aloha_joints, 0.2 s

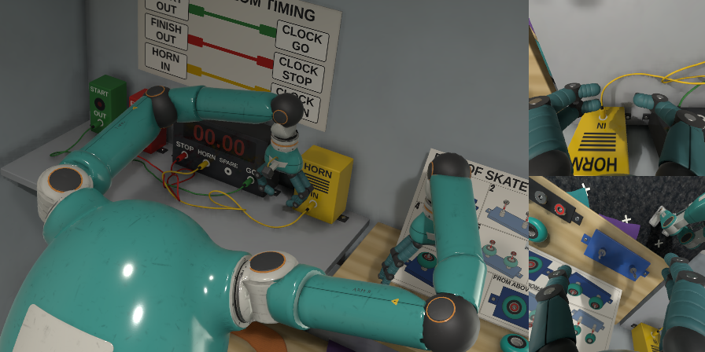R joints 120 125 -65 118 118 -107 -98, 332 -437 145, 0 1 -100, -57 82 1, 126, tips 0 -75 146, 12 74 147, -12 74 147. L joints 130 34 -66 89 98 -100 -9, 478 -58 94, 7 -1 -100, 7 100 -1, 41, tips 0 30 130, 12 -28 131, -12 -28 131. Torso joints 345. Base. Camera -852 -671 1051, 76 38 -52, 49 -87 8
[2.262, 0.588, -1.160, 1.550, 1.710, -1.750, -0.152, 0.32, 0.000, 0.030, 0.130, 0.012, -0.028, 0.131, -0.012, -0.028, 0.131, 2.102, 2.179, -1.139, 2.067, 2.059, -1.867, -1.704, 1.00, 0.000, -0.075, 0.146, 0.012, 0.074, 0.147, -0.012, 0.074, 0.147, 0.345, 0.000, 0.000, 0.000]

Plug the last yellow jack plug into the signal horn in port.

[2.311, 0.690, -1.144, 1.748, 1.825, -1.757, 0.004, 0.32, 0.000, 0.029, 0.131, 0.012, -0.028, 0.131, -0.012, -0.028, 0.131, 2.103, 2.179, -1.136, 2.066, 2.059, -1.870, -1.703, 1.00, 0.000, -0.075, 0.146, 0.012, 0.074, 0.147, -0.012, 0.074, 0.147, 0.344, 0.000, 0.000, 0.000]
